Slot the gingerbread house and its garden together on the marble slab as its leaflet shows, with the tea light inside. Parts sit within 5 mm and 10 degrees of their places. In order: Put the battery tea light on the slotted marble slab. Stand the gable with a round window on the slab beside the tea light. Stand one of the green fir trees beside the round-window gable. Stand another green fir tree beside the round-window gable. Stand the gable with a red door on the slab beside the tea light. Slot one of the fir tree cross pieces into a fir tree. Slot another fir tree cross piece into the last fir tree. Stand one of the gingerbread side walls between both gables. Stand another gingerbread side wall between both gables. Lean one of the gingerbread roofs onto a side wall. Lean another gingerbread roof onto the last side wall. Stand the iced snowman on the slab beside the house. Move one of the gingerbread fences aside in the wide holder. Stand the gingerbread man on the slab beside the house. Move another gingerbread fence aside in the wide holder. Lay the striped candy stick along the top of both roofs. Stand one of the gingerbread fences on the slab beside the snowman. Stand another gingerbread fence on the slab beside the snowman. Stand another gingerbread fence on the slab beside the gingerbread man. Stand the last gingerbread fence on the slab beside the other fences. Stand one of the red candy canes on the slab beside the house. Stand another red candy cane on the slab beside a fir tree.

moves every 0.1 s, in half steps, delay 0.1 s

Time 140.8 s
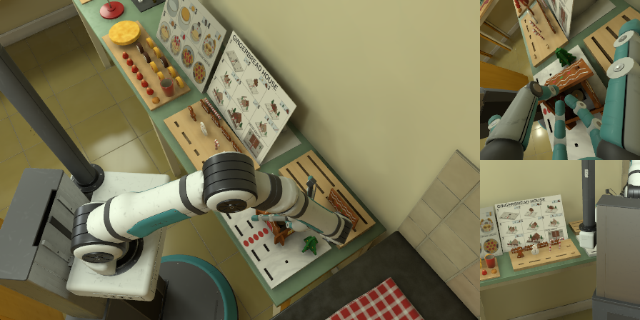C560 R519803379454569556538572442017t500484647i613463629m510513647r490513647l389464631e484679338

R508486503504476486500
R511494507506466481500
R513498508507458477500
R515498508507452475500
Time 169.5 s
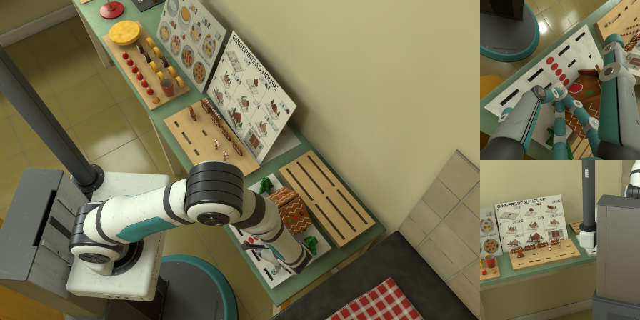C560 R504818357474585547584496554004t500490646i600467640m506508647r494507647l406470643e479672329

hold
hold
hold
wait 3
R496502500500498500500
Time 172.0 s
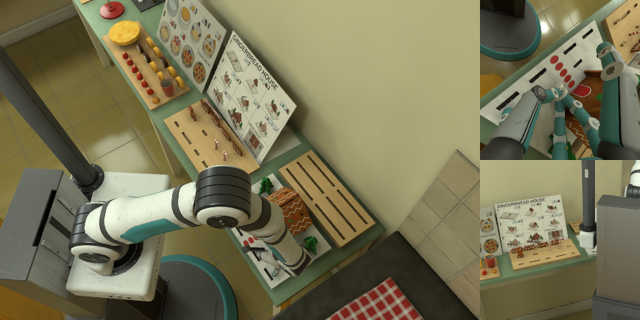C560 R504824357474585546583496555004t500490646i590471645m506508647r494508647l406470643e483676329

Rm500501500r499501500
Rt500499499m500501499
R496498498r499501499
Rt500497499m502503499r498502499
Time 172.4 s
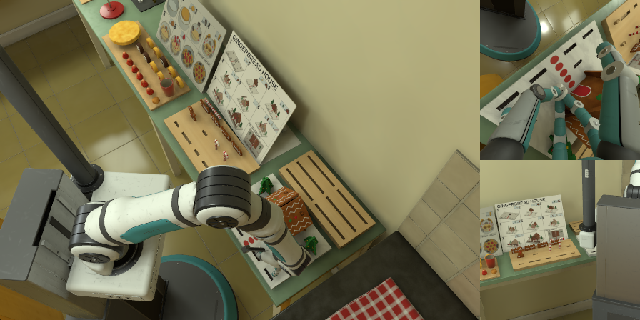C560 R504824357474585546583496555008t500487647i590471645m507509647r493509648l406470643e483676329

R496498498t500497500m502503500
Rt500498500r499502500
Rt500500501m501502501
Rt500501500
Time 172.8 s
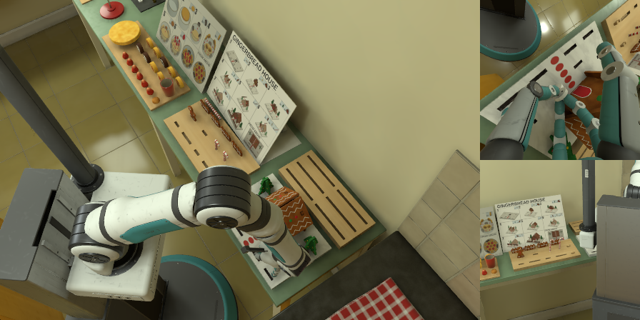C560 R504824357474585546583496555013t500485646i590471645m509511646r491511647l406470643e482676329

hold
hold
R498490498
R498480500t500499500m501502500r499501500
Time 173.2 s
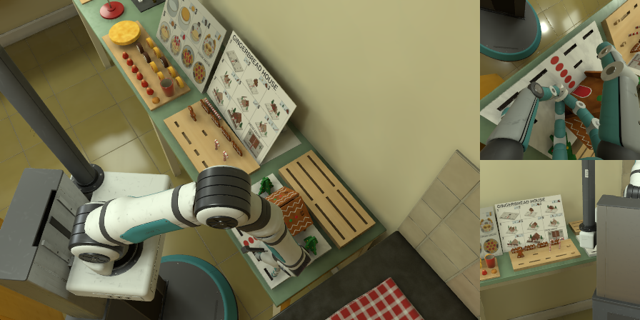C560 R504824357474585546583496555013t500486646i590471645m509512646r491511647l406470643e482676329

R496464500i507498497m500501500r499502500l495498497
R496448503500504502500i512496493l490497493
R488432515497510506500i513496492l486496490
R482422532493518509500i513496491l488496490
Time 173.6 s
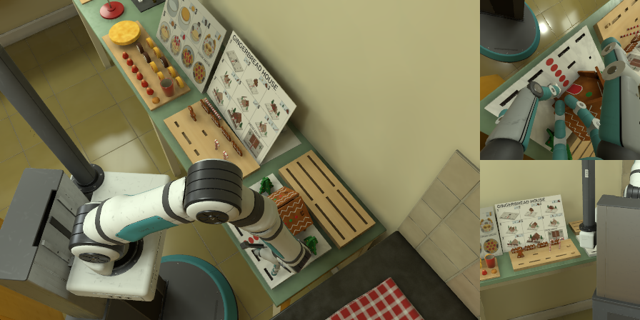C560 R503815358474585546585497553016t500485646i598468641m509513646r490513647l400468639e479671329

R471420553490530515500i511496492l491497492
R463426570490538519500i508497493
R458442579487544523500i505498496l496499497
R457460583487548525500
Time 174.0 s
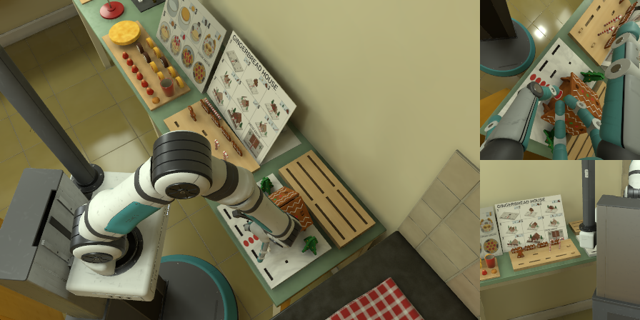C560 R497800370475586545594511532016t500485646i610464631m509513646r490513647l389464630e466657336

R457484583487548525500i503499497
R458500581489548525500
R455510583489548525500i501500499
R455512583489550525500
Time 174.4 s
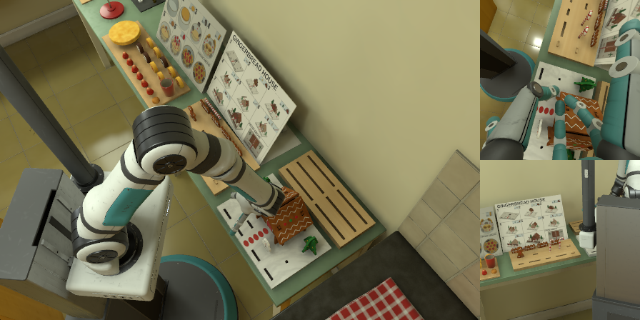C560 R488797388475586545595530495016t500485646i613463629m509513646r490513647l387464629e459653345

R455512583489550525500
R455512583489548527500
R457512583489548527500
R457512583489550525500
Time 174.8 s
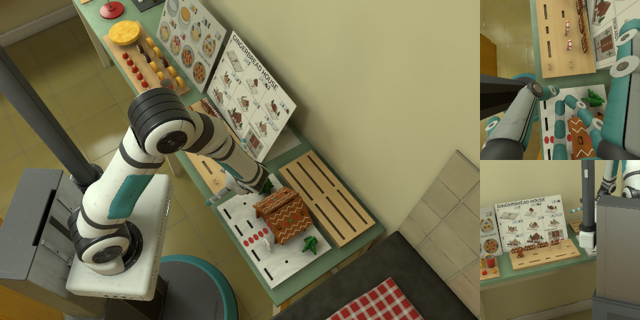C560 R479800407475586545580545459016t500485646i613463629m509513646r490513647l387464629e456654356

R457512583489550525500
R457512583489548527500
R457512583488548529500
R457512583489550527500
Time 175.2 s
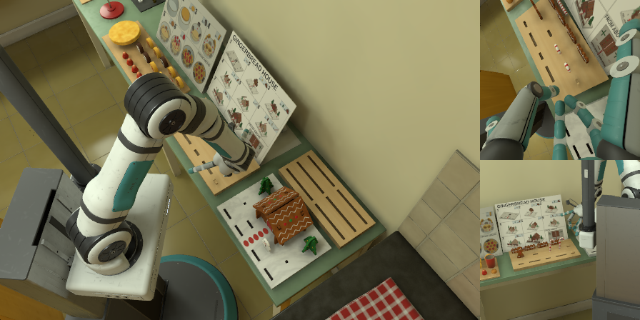C560 R470803425475585546550552430016t500485646i613463629m509513646r490513647l387464629e453656368

R457512583489550527500
R455512583488548529500
R457512583488548529500
R457512583488548529500
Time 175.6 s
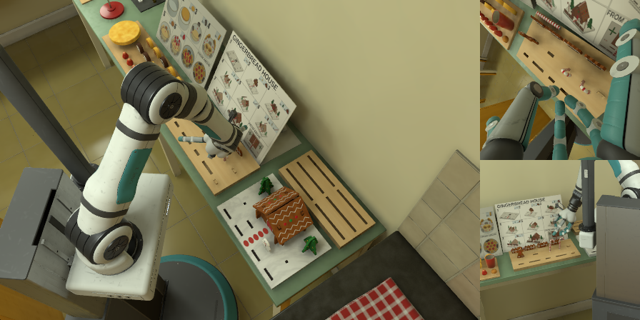C560 R461806444474585547510550414016t500485646i613463629m509513646r490513647l387464629e449661379

R457512583488548529500
R457512583486548529500
R457510583486548529500
R457510583486548531500
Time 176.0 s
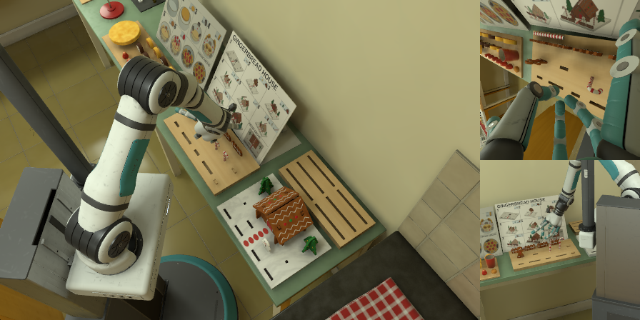C560 R452809462473584547469539413016t500485646i613463629m509513646r490513647l387464629e444666389

R457510583486548531500
R457512583486548531500
R458512579486548531500
R460510576486544529500
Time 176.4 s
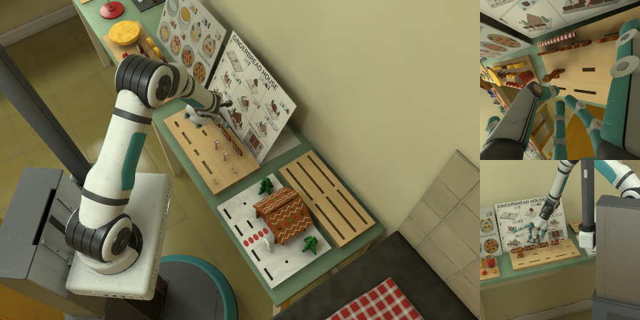C560 R443812480471583548434518427016t500485646i613463629m509513646r490513647l387464629e439674398

R468510563489536525500
R476514545492528517500
R487514525495516509500
R495512509498506504500
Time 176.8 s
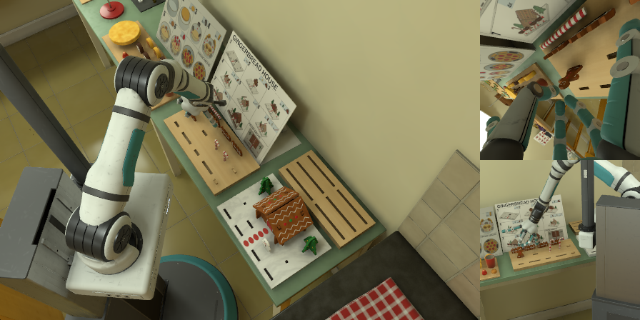C560 R436815493469582548417501445016t500485646i613463629m509513646r490513647l387464629e435681405

R498506500500502502500
R498502498
hold
R500500498
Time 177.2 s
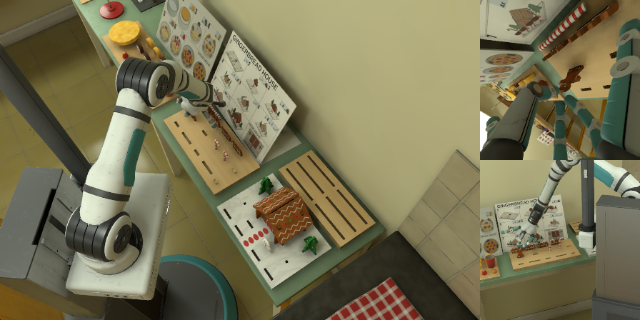C560 R436817494469582548416499446016t500485646i613463629m509513646r490513647l387464629e435683406

hold
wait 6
R500504496
R499510496
R499518496502500500500
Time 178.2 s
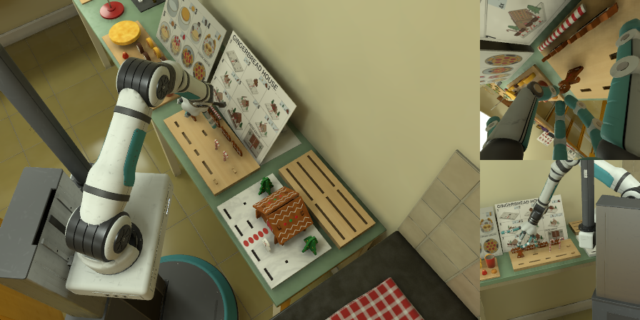C560 R436818493469582548416499446016t500485646i613463629m509513646r490513647l387464629e435684406

R496520498t500501500m499499500r501498499
R499516496t500502499i499500501m499498499r502497498
R498508498t500501500i500499500m500499500r501498500
R500502498t500503500i500499500m498497500r503497500
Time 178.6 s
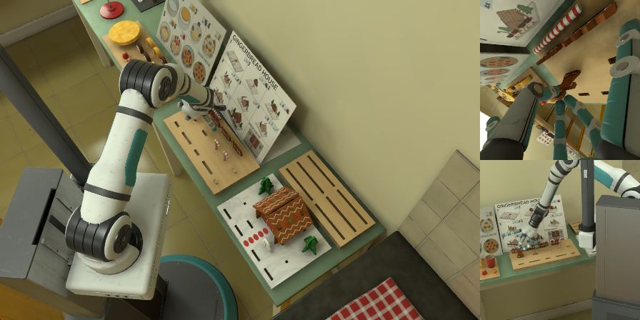C560 R436822493469582548416500446013t500486646i613463629m509512646r492511646l387464629e435686407

Rt500503501i500501500m498497501r502497501
Rt500504500i500501500m497496500r503496500
R498498498t500504500m497496500r503496500
Rt500499500m496495499r501499499
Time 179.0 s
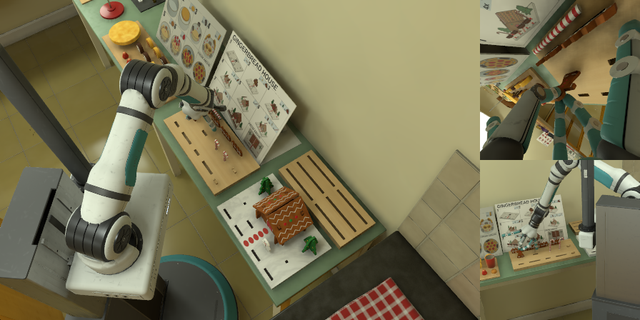C560 R436822493469582549416500446007t500489647i612464629m507510647r493509647l387464629e435687407

Rt500503498m497497498r503497498
Rt500508495i495501504m495494495r505494495l503500502
Rt500513492i494502505m493491492r508491493l506501505
Ri494502505r508491493l506502505
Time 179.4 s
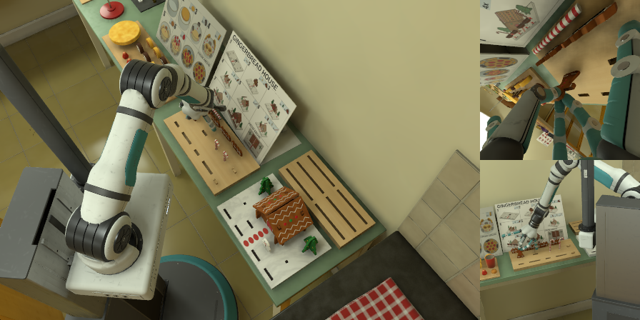C560 R436822493469582548416500446005t500489646i611464631m506508647r493508647l389464631e435687407

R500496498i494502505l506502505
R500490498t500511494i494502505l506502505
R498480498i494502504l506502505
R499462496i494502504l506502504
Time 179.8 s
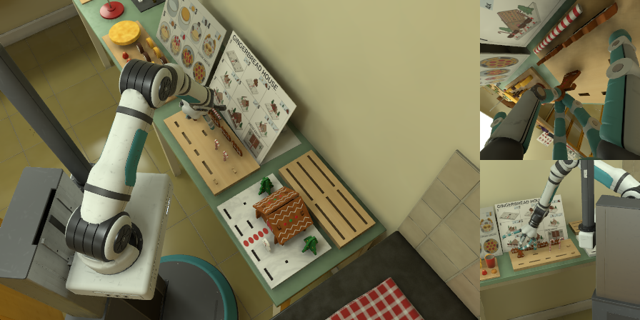C560 R436821493469582549416500446004t500490646i603467637m506508646r494508647l396466637e435686407

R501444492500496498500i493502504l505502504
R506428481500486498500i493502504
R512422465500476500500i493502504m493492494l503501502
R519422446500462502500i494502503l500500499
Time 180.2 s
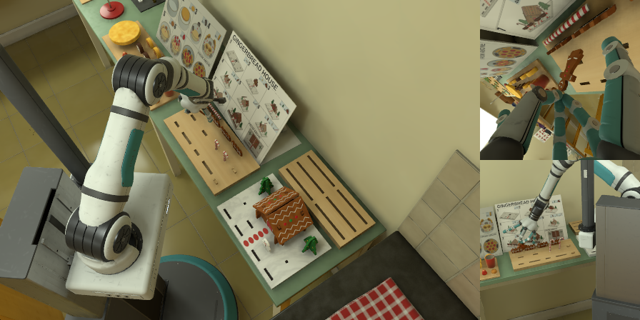C560 R437809491467582547420501441000t500493644i595469642m506506645r496504644l401468641e435678403

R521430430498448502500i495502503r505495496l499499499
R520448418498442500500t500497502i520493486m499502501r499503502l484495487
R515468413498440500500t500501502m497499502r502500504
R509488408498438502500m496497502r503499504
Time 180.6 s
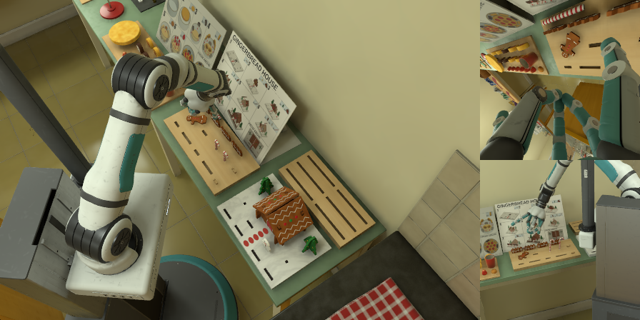C560 R441796475452582531446501416001t500492646i602467638m507507647r494505645l395466636e439669395

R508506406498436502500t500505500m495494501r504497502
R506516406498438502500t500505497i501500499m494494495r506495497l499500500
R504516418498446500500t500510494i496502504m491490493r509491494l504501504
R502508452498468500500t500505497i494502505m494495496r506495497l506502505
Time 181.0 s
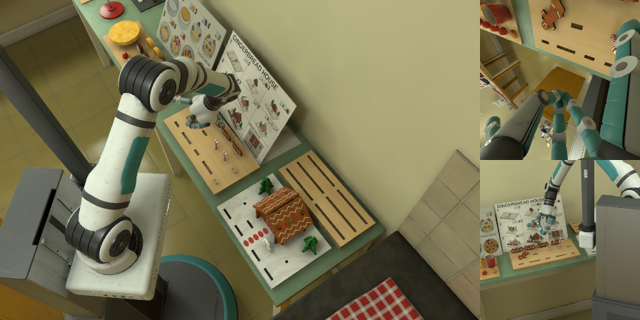C560 R442797456443582507487500401000t500493647i612463630m506505649r494504650l387464629e443669392

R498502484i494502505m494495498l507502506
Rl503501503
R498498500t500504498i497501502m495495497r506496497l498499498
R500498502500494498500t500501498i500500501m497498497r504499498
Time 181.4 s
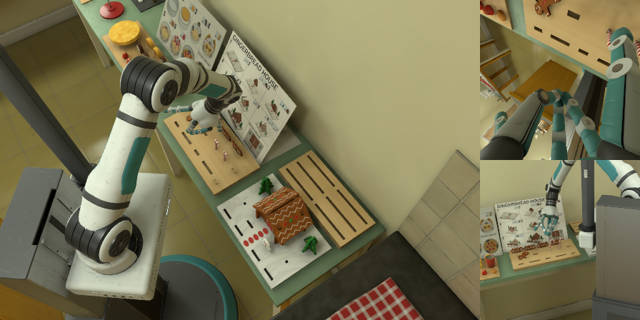C560 R442798452443582501496499400000t500493647i606466635m506505650r494504650l395466637e444670392

R501502508500488496500t500495499i505499496m503507500r500505499l494498495
R500508520501476492500t500492499i508498493m504508497r500505495l494498494
R500514532501464490500i507498494m505509499r495511499
R501518542503454488500m501505498l498499498
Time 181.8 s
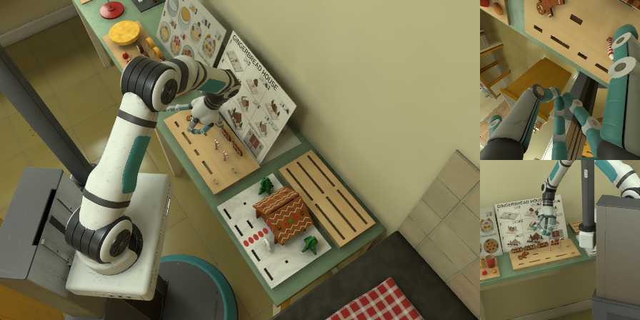C560 R443799455446584494510500400007t500487646i610465631m509509648r494506647l389464631e443672395

R500520546504446486500m500502499r497505500l496499496
R500520546506444485500l496499496
R500520546508444485500
R500520546510444485500l498499498
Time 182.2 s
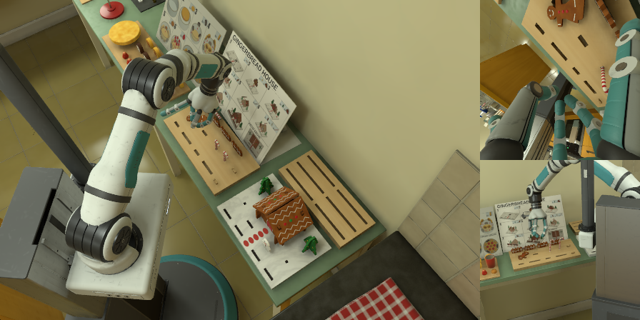C560 R444804465460589479547500412015t500484646i613464629m510512647r491513647l389464631e439682404

R500520546510444485500
R500520546512446487500l496499496
R501520544513446490500l497499497
R501520544513444492500
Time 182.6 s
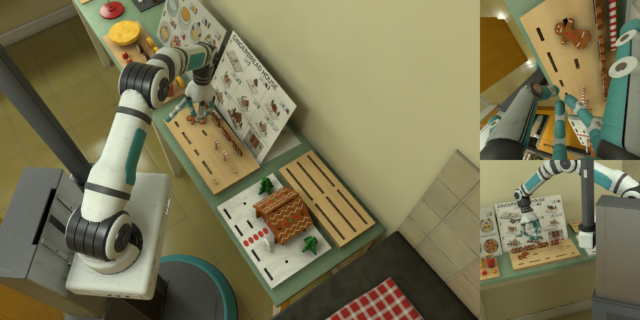C560 R445809475479594473579500438015t500484646i613464629m510512647r491512647l389464631e433691410

R501520544515444492500
R501522544515444494500
R503520543515446494500
R503520545517446496500
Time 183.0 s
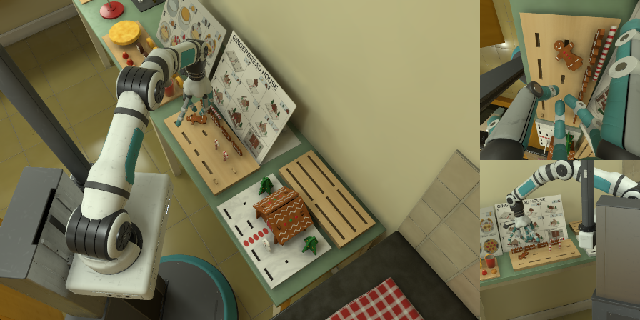C560 R445814486494597477597500476015t500484646i613464629m510512647r491512647l388464630e428698414

R503520543518444498500
R503522543518444500500
R505520543516444502500
R505520543516446504500
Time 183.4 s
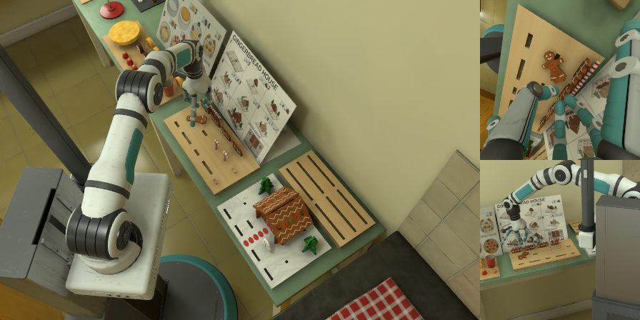C560 R446818496502599489599500517015t500484646i613464629m510512647r491512647l388464630e426703416

R503520539516450504500
R504520531512460503500
R503518523508470503500
R501518510506482503500
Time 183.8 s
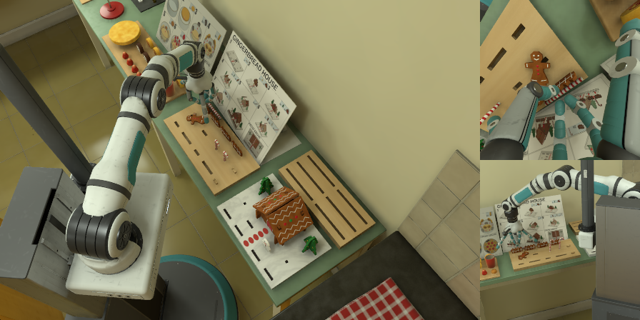C560 R447823504501600498587500549015t500484646i613464629m510512647r491512647l388464630e427710417

R500512504
R500508498
hold
hold
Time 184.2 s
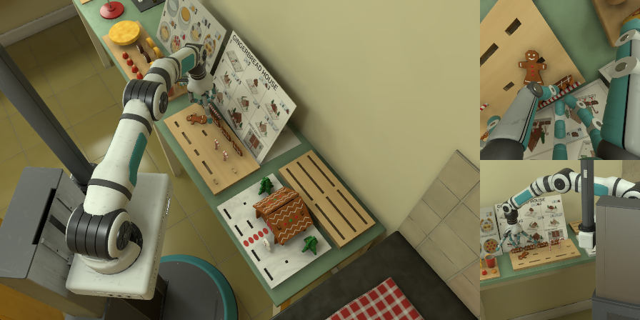C560 R447826506500600500585500553015t500484646i613464629m510512647r491512647l388464630e427714418

R498498498500498500500
hold
hold
hold
R500504496
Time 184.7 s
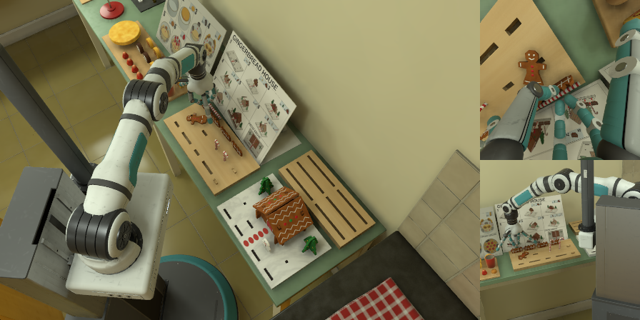C560 R447826506500600500584500554015t500484646i613464629m510512647r491512647l388464630e427715418

R499512496
R499522496
R499526496t500501500m499499500r501499500l499500499
R499520496502502502500t500502499i499500501m498498499r502498499l500500499
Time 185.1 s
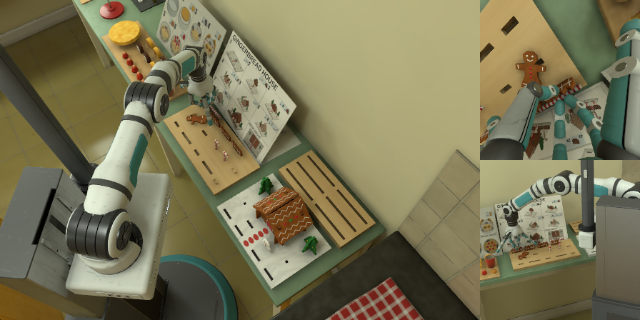C560 R447830506500600500584500554015t500484646i613464629m510512647r491512647l388464630e427717418

R500512498t500501500i499500500m499499500r501499500
R500504498500500500500l497499497
Rl496499496
Rl496499496
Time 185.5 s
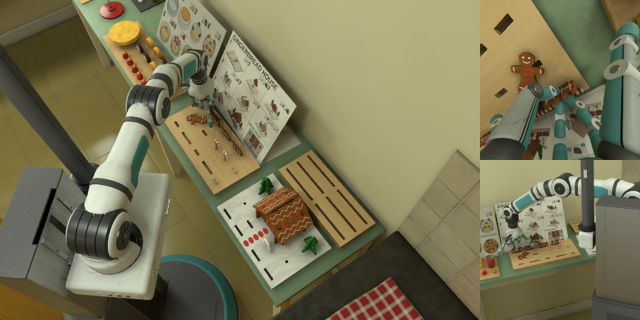C560 R447833506500600500584500554013t500486646i610465632m509511647r492511647l390465632e427720418

Rt500501500m499499500r501499500
Rt500504500m497496500r503496500l497499497
Rt500504500
Rt500505500m497496500r503495500
Rt500499500m497496500r502497500
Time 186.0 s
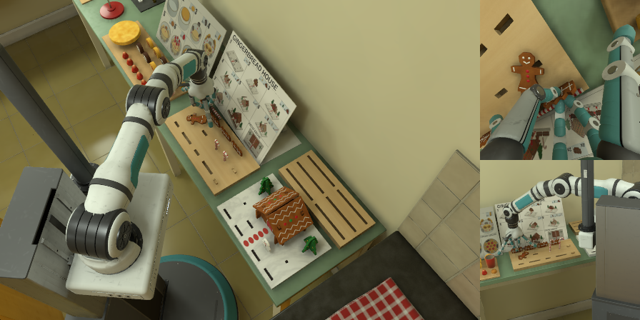C560 R447832506500600500584500554007t500488647i608465633m507509647r493509647l390465632e427720418

Rt500504497i504499496m497496497r503496497l498499498
Rt500509494i501500499m494493494r506493494l501500501
Rt500513492i498501502m493491492r508491492l504501504
R499496496t500512493i496501504m493492493r507492493l506502505
